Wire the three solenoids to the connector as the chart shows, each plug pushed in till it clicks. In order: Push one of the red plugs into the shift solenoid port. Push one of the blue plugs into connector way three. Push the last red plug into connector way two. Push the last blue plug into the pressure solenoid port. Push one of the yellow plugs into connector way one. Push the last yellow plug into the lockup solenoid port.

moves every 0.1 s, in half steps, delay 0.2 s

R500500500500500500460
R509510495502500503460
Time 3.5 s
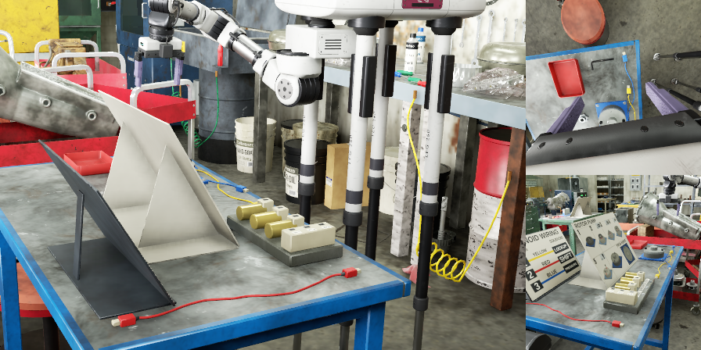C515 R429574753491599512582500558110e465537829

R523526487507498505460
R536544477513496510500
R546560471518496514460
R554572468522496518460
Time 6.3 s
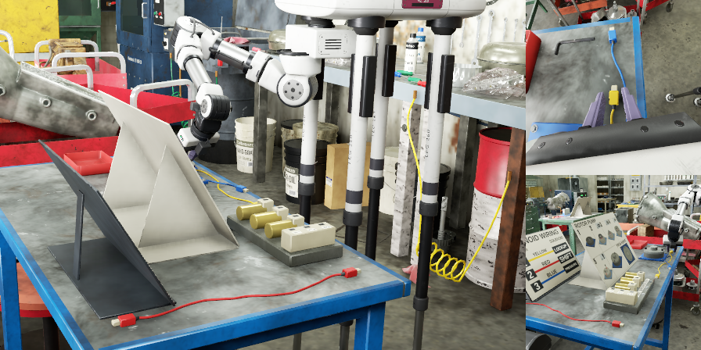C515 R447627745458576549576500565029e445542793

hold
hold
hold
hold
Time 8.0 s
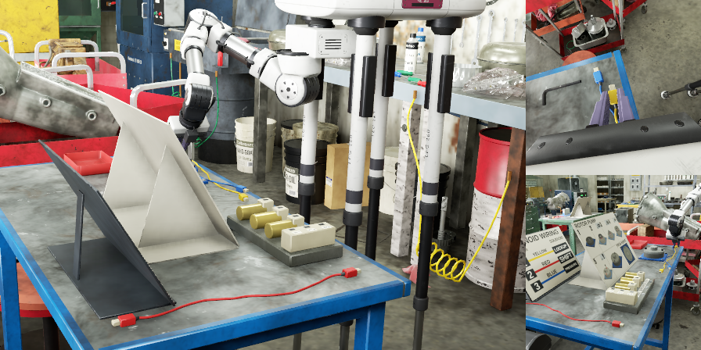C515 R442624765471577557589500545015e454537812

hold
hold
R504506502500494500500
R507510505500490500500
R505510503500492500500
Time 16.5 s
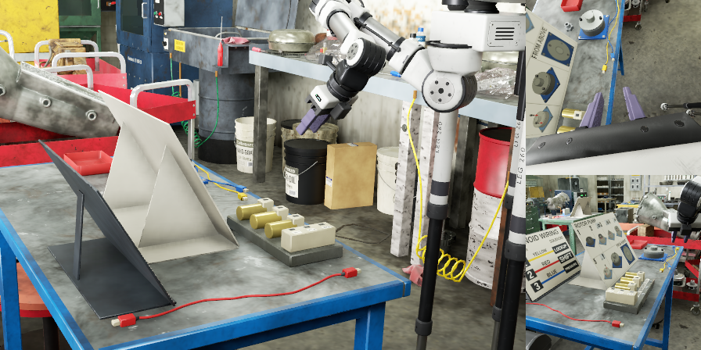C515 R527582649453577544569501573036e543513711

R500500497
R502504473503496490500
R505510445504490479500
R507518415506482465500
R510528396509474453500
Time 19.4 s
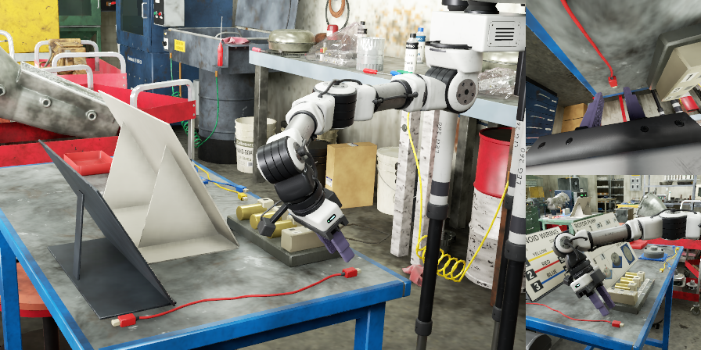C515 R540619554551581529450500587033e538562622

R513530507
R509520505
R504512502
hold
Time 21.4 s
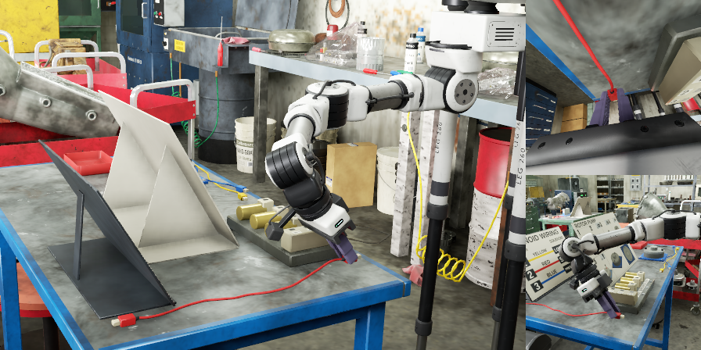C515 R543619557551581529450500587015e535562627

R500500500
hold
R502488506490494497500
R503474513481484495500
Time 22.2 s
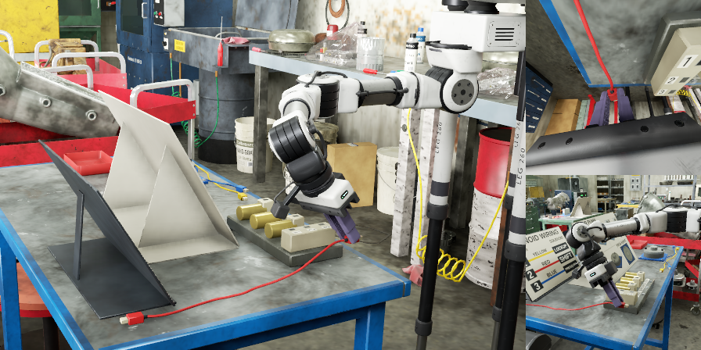C515 R544611561550584521438518576015e530560635

R499438557427452501500
R489444557427452504500
R474452558426454510500
R464460558427456514500
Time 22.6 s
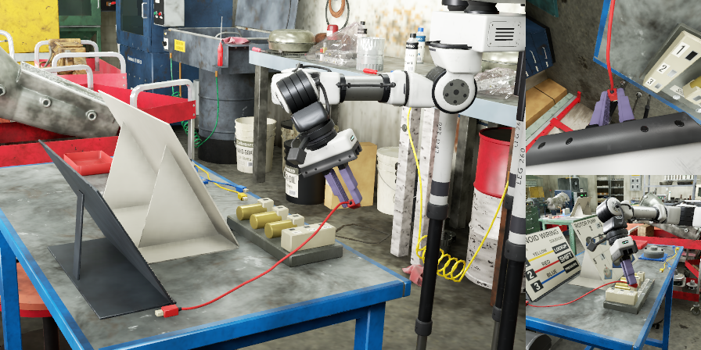C515 R545598572548588494418547531015e522560662

R452472558428460518500
R442482556430464522500
R435498551432468523500
R431514544436474525500
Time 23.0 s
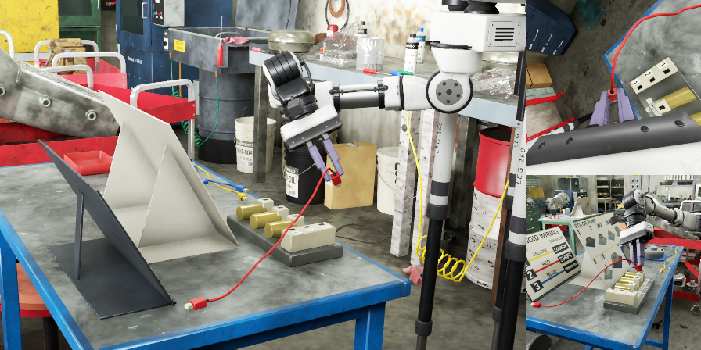C515 R536590585545581462411540479015e523571688

R438530534444482523500
R452542523456488519500e547590524
R470542511471492512500
R485536504487496505500
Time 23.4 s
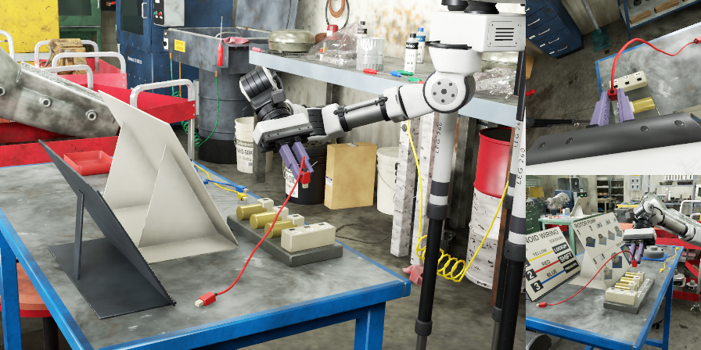C515 R523594593541565436413509452015e533591704

R493530501494500502500
R498526501
R500522500
R502518499
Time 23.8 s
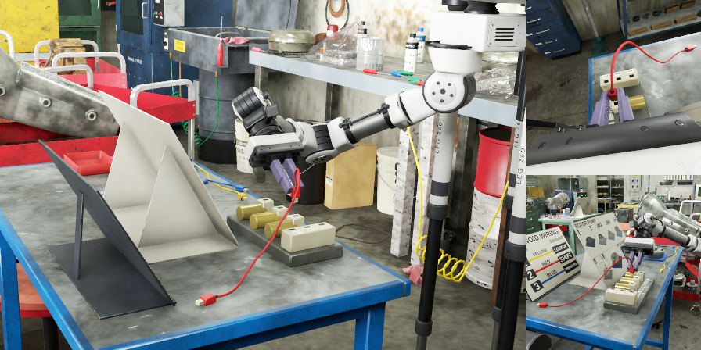C515 R519601594540559430414500450015e539602706

R500510500
hold
hold
hold
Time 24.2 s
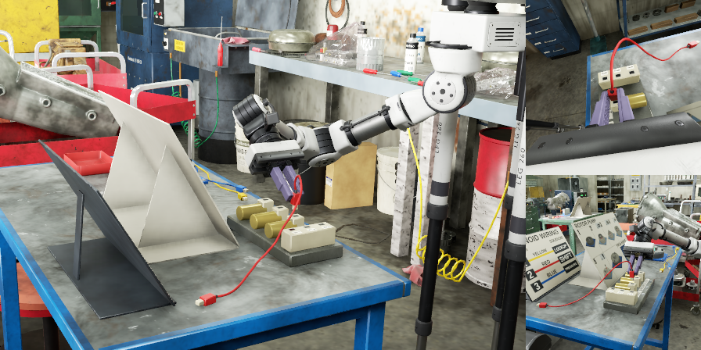C515 R519605594540559431414500450015e540604706

R502504499
R504510499
R504512499
R502510499
R500506500
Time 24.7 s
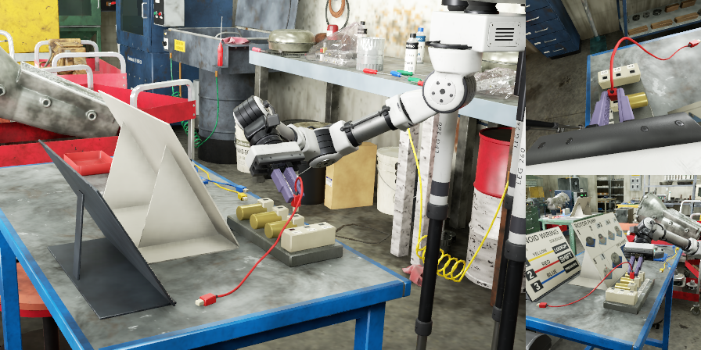C515 R520606594540559431414500450015e541605706

R500504500
hold
hold
R500502500
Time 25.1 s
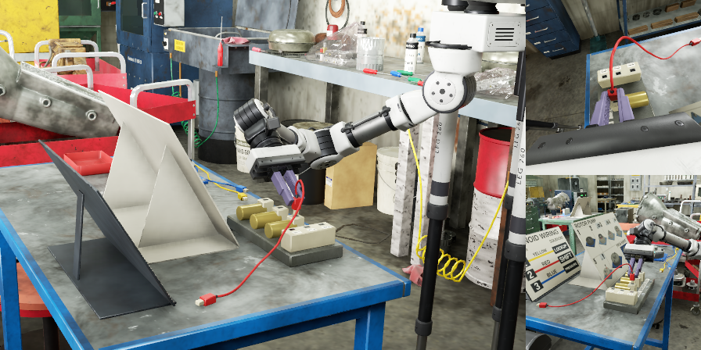C515 R520607594540559431414500450015e541606706

R498504501
R498506501
R500508500
R500508500
R500506500
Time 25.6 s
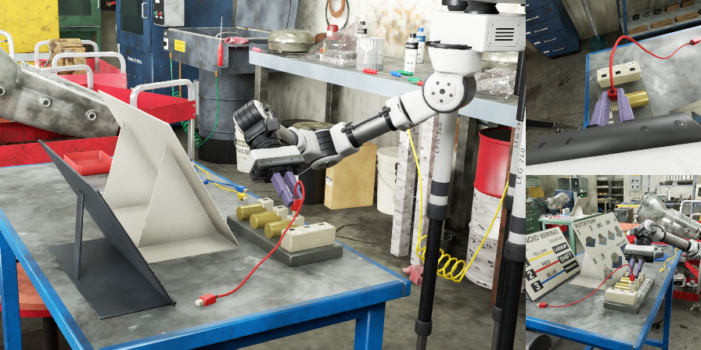C515 R520608594540559431414500450015e542606706

hold
R499504498
hold
hold
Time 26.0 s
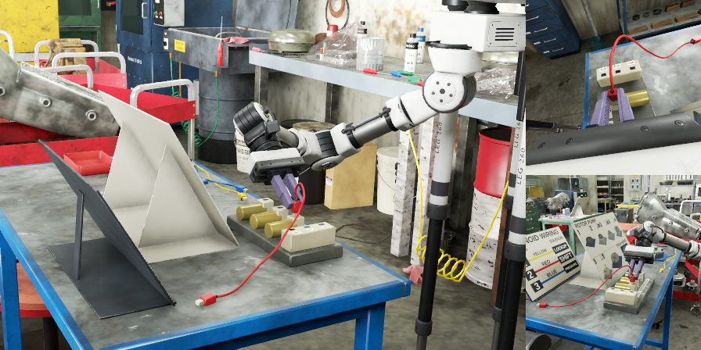C515 R520609594540559430414500450015e542607706

R500510500
R500518500
R500522500
R500524500
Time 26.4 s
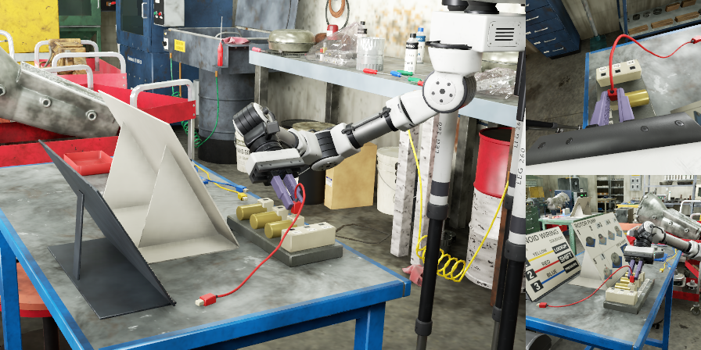C515 R520609594541559430414500450015e542607706

hold
hold
R499510498
R499504498
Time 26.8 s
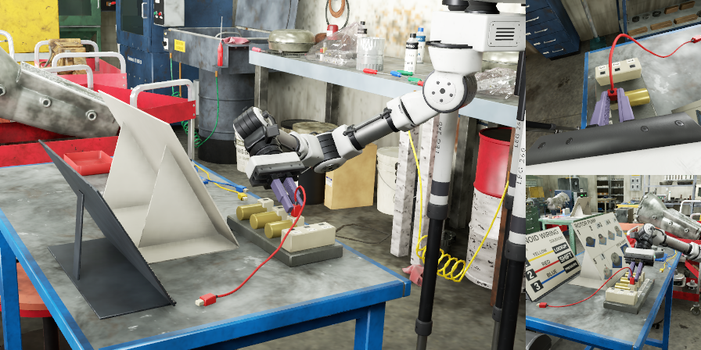C515 R520611594540558429414499450015e543608706

R499500498
R500498500
hold
hold
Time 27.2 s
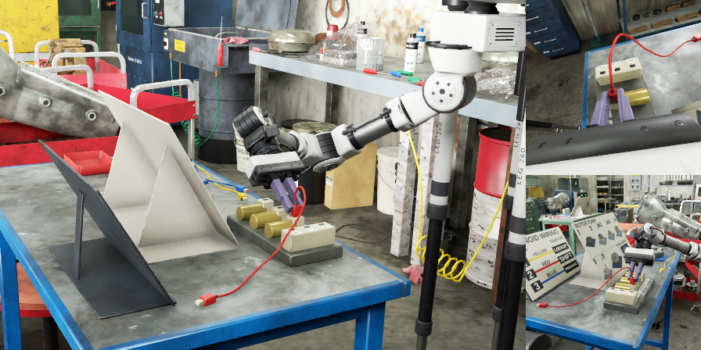C515 R520611594541559430414500450015e543608706

R500500500500500500515
R500502500500500500510
hold
R500504500
hold
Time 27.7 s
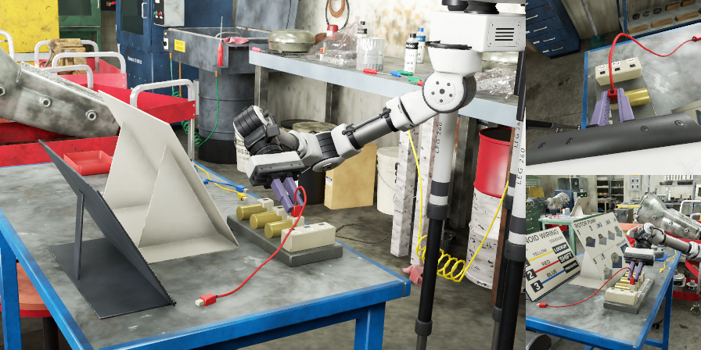C515 R520611594540559430414500450016e543607706

hold
hold
hold
R489484519
R478468537
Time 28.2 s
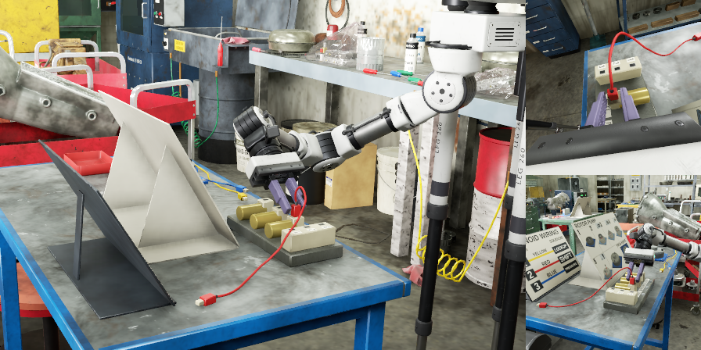C515 R520611594540559431414500450025e543608706

R475466550501498502500
R476476557502496503511
R466486580504494505500
R459492606505492503500
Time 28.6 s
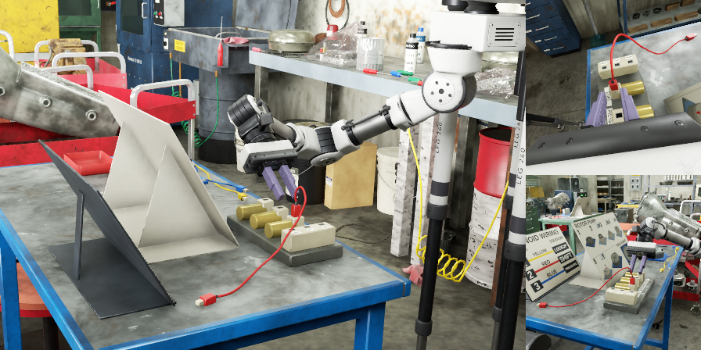C515 R516606602541560431414500449025e542605709

R456498619505490503500
R455504621507490505500
R457508620507490505500
R457512620505490503500e511454550
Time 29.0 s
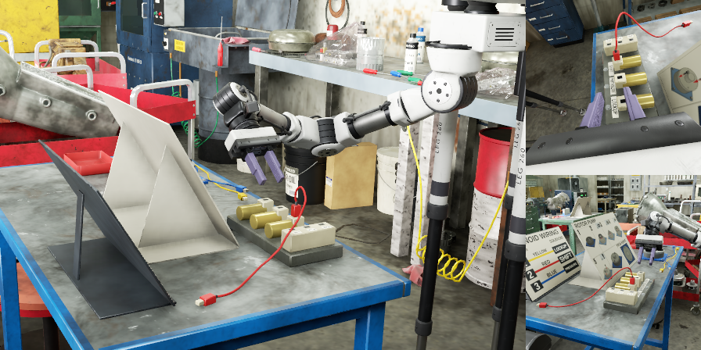C515 R507604624543564436417499444036e544600718

R457516620505490503500e510430558
R458518622507492505500e508420555
R460522621505492503500e506422543
R460524621505490503500e502424532
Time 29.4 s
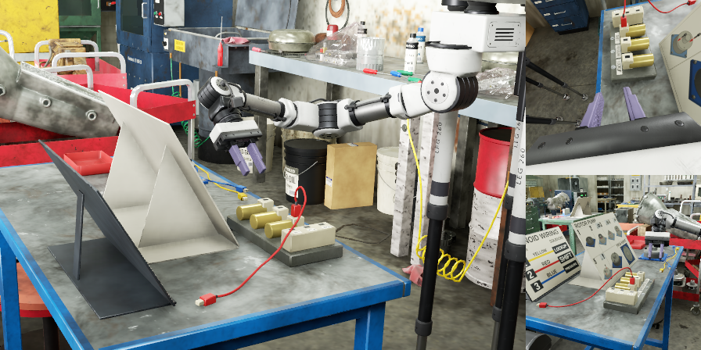C515 R497607650545567441421498438036e547591728

R461528619507490502500e496428518
R463532615508490504500e492442506
R469534600507492505500e489458499
R476536580505492503500e488474491
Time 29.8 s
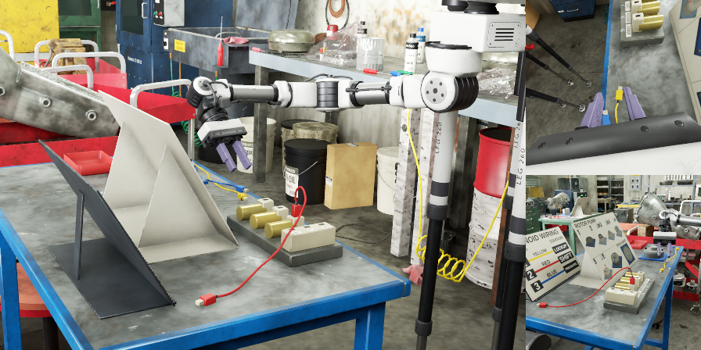C515 R489612676547570447426499433036e548575735

R487528548e488488491
R495518519503498500500
R500508503
hold
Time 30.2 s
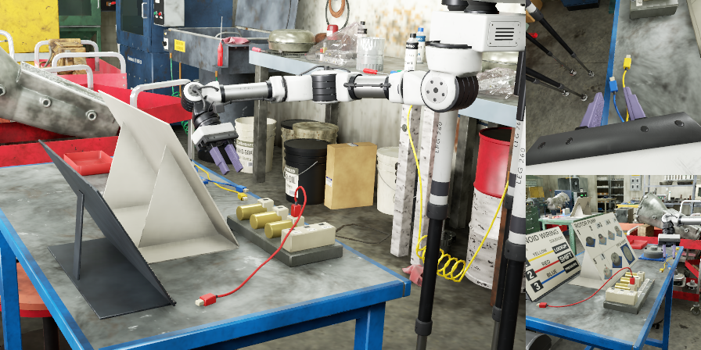C515 R484619691548573451429499430036e546569734

hold
hold
R508514491500500500486
R516528482
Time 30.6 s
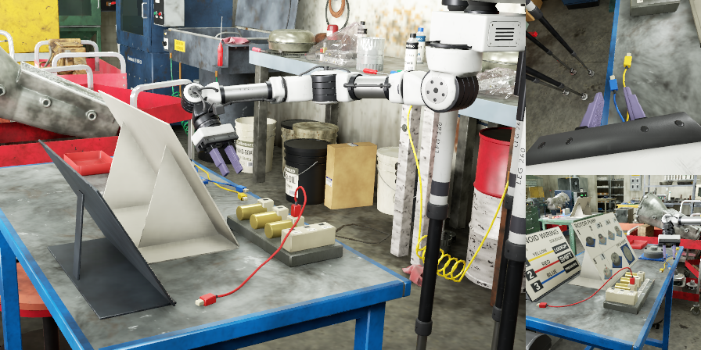C515 R484619691548573451429500430036e545569734

R521534478
R518530481503502500500
R513522485
R509514488500500500500
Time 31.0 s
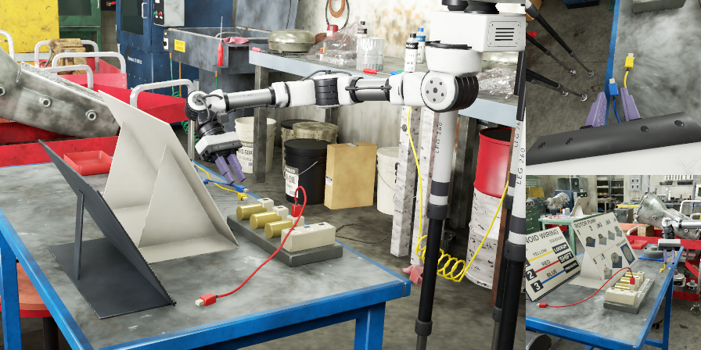C515 R488625687548573451429500430022e547572736

R503508495
R502504499
hold
R500502500500500500485
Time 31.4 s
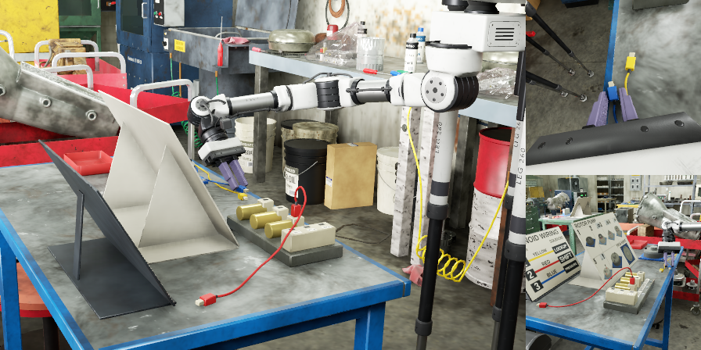C515 R489627686548573452428500430022e548573737

hold
hold
hold
R500502500
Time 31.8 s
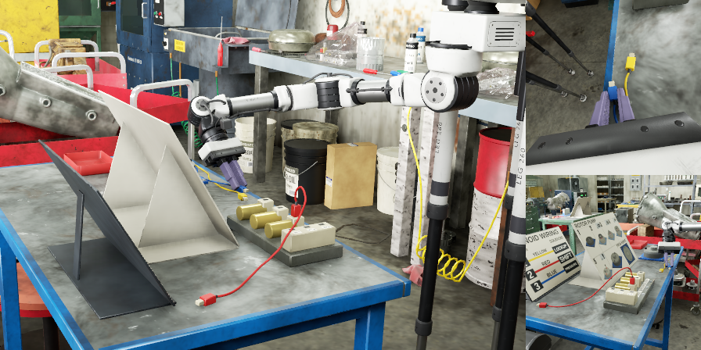C515 R489627686547573451428500430015e549574737

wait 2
R500490500
R502476499
R502456496
R502446493
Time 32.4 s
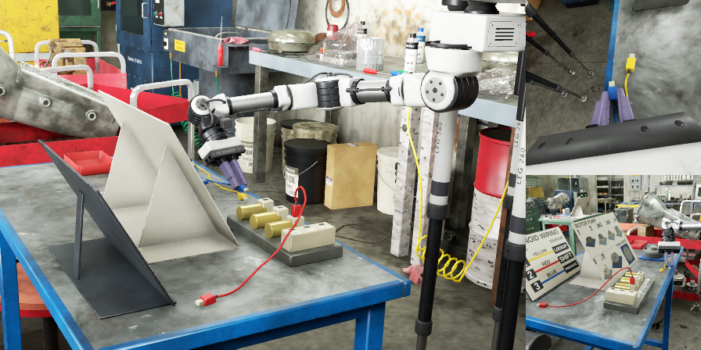C515 R489626685548573452428500430015e549573737

R502462496
hold
R500498500
hold
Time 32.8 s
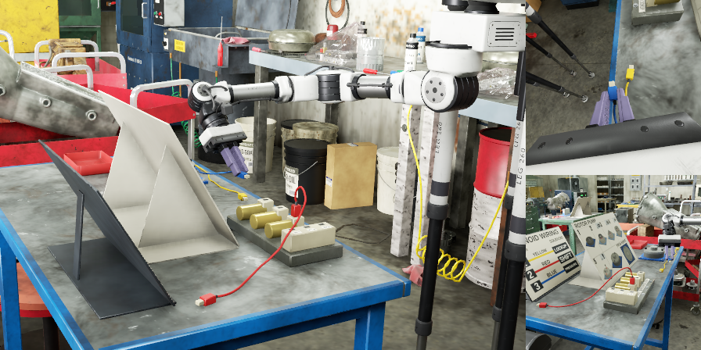C515 R490618685547574452428500430015e549569738

R500496497
R511486489505500503500
R521472476509498508500
R532456462514498512500
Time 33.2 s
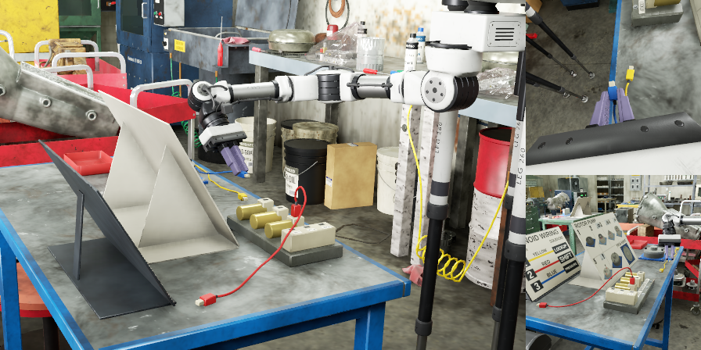C515 R490617684547574452428500430015e549569738

R539446449517498515500
R542444437521498517500
R539444426522498516500e496432495
R530446418522498516500e479430476
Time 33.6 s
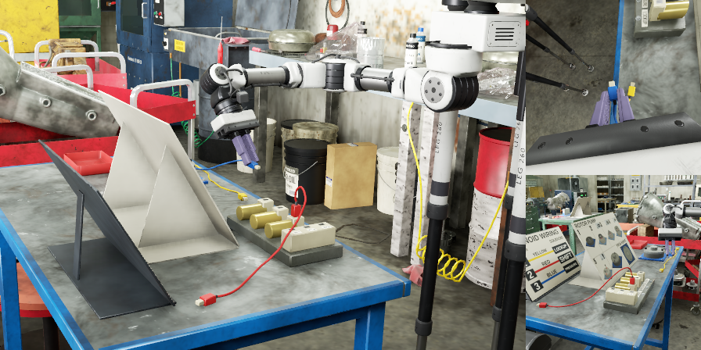C515 R498608675540583462429501429015e553562742

R520448416522498516500e472428464
R510450413522498516500e461430447
R502452409522498516500e454432432
R496454407524498517500e451436419
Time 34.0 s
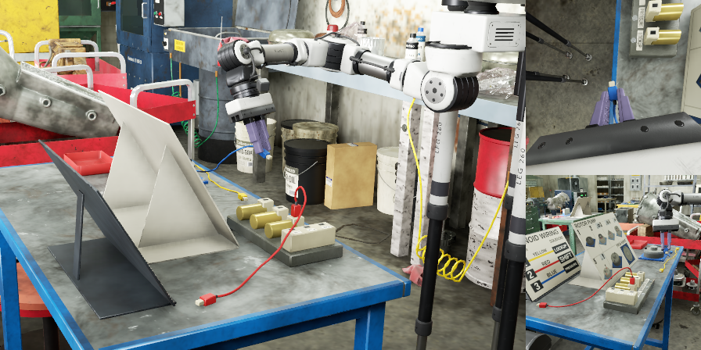C515 R504596658530593478430506429015e549547738

R492454405524498517500
R490456406524498517500
R492458405524500517500
R494460405525500519500e465464390
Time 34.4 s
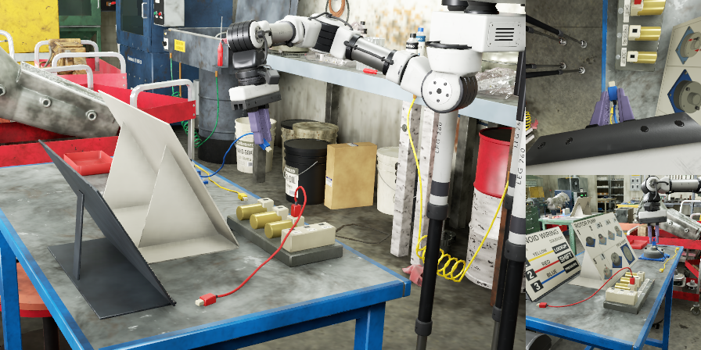C515 R503586637519598495430510429015e539533721

R500462406526500520500e467478383
R514468408526500520500e478474385
R528476412527500522500
R545486421526502523500
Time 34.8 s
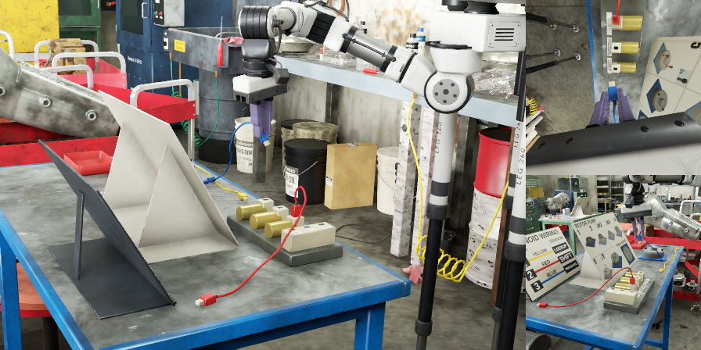C515 R502578617505599514429513431015e532525697

R558496432526502523500
R571508444526504523500
R580520453524506524500
R582536461523506526500
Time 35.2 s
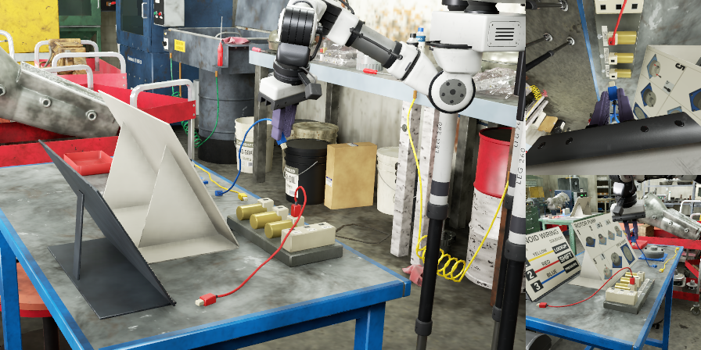C515 R513576601489594533425514435015e532517674

R577548465521506524500
R565558467521508524500
R550566463521510524500
R525566460519510524500e522536401
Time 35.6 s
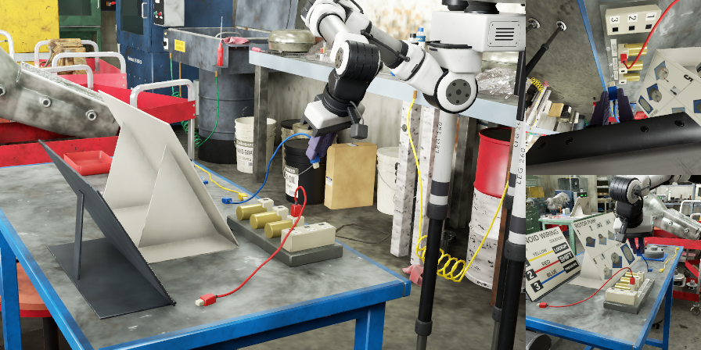C515 R530584593474583549420510441015e535516655

R504562459513510520500e523536413
R492546463510508515500e519534434
R488534471506504511500
R490528485
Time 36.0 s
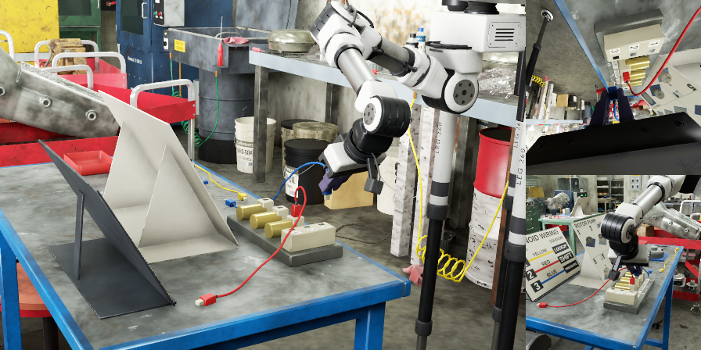C515 R534597585466571562414503448015e539523634

R496524495501500502500
R498520501
R500514500
R500508500
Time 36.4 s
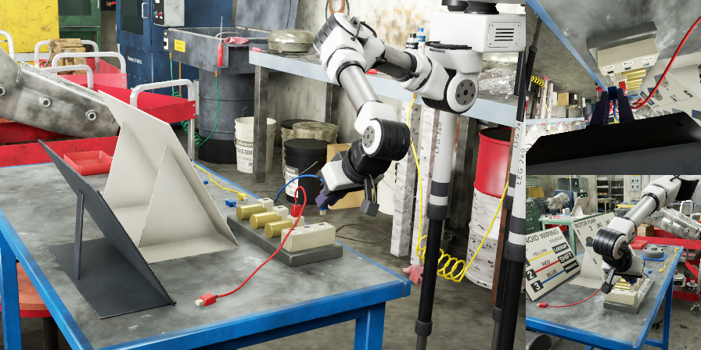C515 R532603582464568564414502450015e541529627

hold
hold
hold
R500504500
R499508498
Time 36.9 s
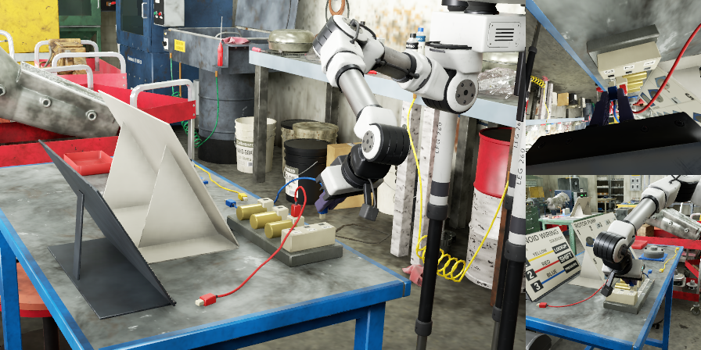C515 R532605582464568564414502450015e540530627

R497510500
R498510501
hold
R500502500
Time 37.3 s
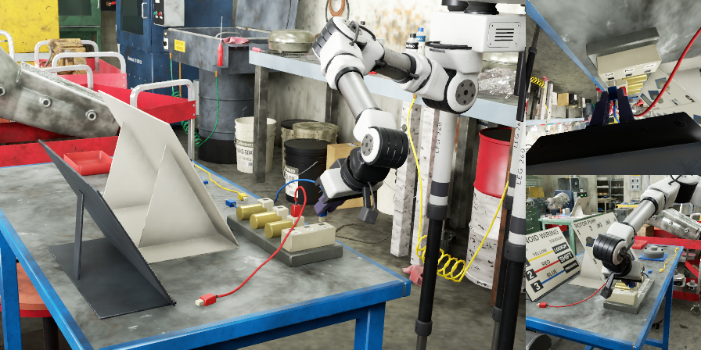C515 R532606582464568564414502450015e540531627

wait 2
R500502500
R500506500
R500508500
R500506500
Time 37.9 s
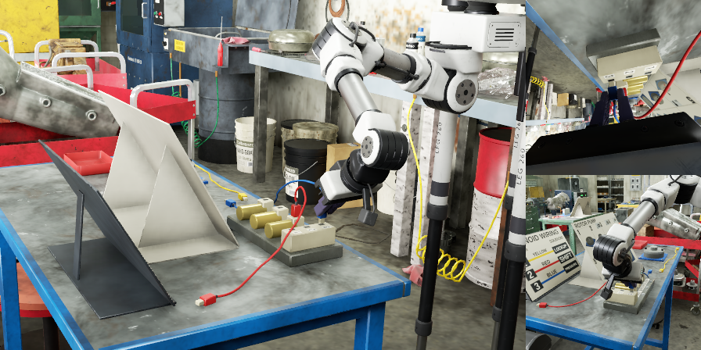C515 R532607582464568564414502449015e540531627

R500506500
R500508500
hold
hold
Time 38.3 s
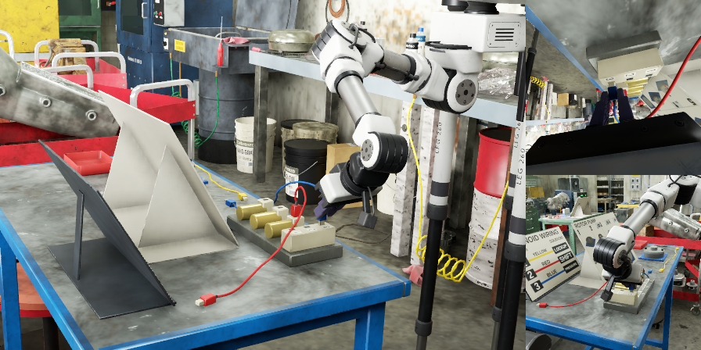C515 R532608582464568564414502450015e540532626

hold
R500512500
R500518500
R500522500
R500524500
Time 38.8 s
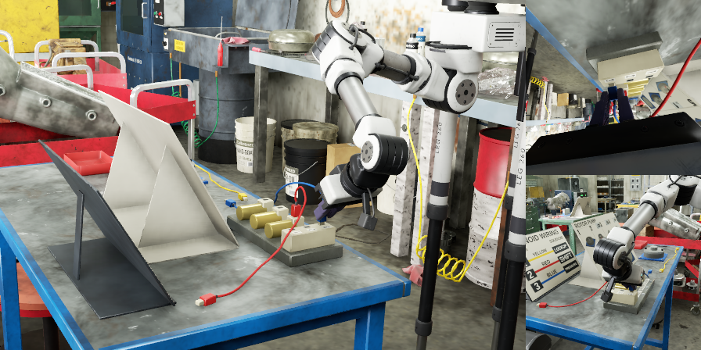C515 R532609582464568564414502450015e540533626

hold
hold
R500510500
R500504500
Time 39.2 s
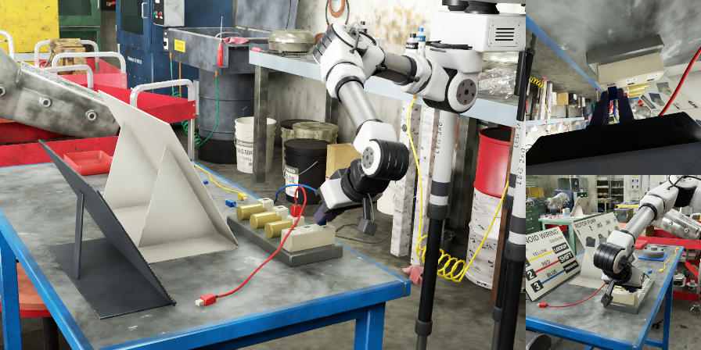C515 R532611582463567564414501450015e540534625

R500500500
R500498500
R500496500
hold
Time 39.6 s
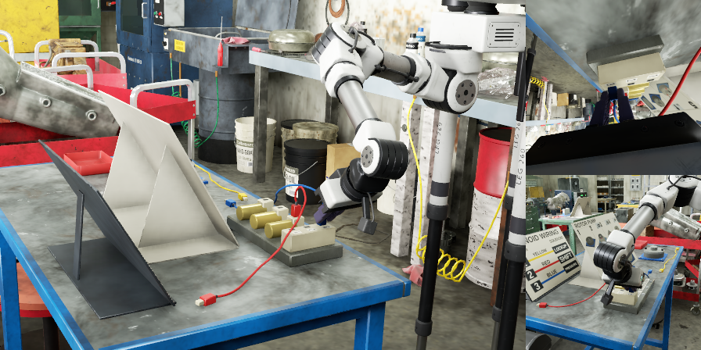C515 R532611582464568564414502449015e540533626

hold
R502500499500500500514
R502502499500500500510
hold
R500502500
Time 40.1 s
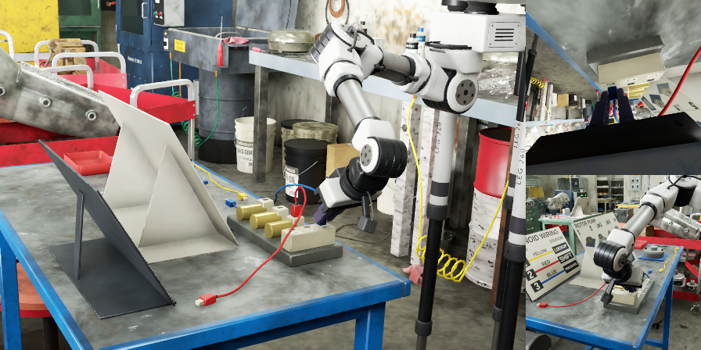C515 R532611582464569563414502449015e539533626

hold
hold
hold
hold
R509482483
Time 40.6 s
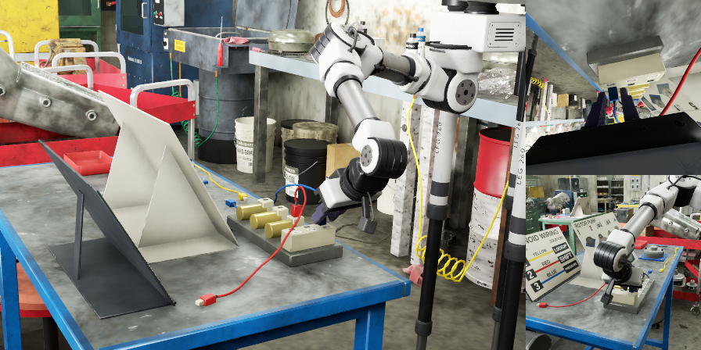C515 R532611582464569563414502449025e539533626

R518462465498500501500
R521442456491502507500
R513434452477504516511
R494438441457510526500
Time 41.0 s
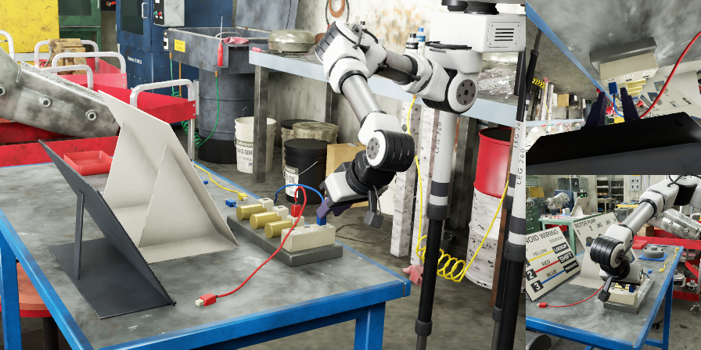C515 R534605577464569563414500450025e541532624

R473452433442516533500
R449476428429520536500e488478533
R429498426420524535500e466508544
R416518429414528529500e450540552
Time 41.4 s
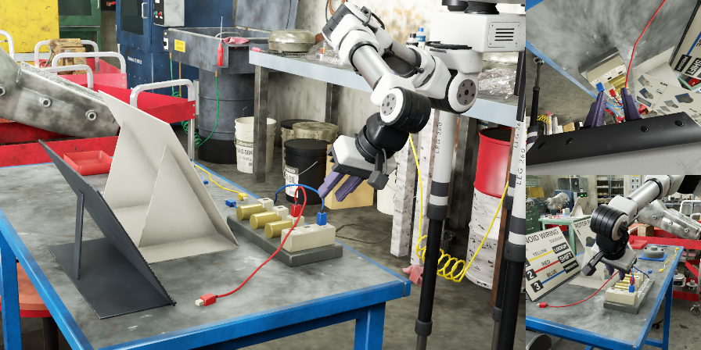C515 R532594564453579540413467463034e545523625

R408534432412530524500e450548552
R405546434411530516500e455548550
R406552439412528511500e459556548
R408560445410528502500
